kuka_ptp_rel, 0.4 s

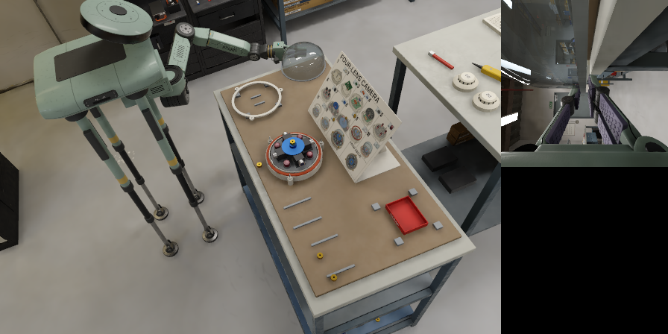R joints -72 99 116 98 98 -28 78, 894 121 13, 88 -48 0, 0 0 -100, 13. Torso joints 597. Base. Camera 240 -1401 1312, 10 59 -80, 93 -35 -14

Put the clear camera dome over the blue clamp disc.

PTP_REL {A1 -0.36, A2 -0.27, A3 -0.39, A4 0.85, A5 -0.79, A6 0.47, A7 1.30}
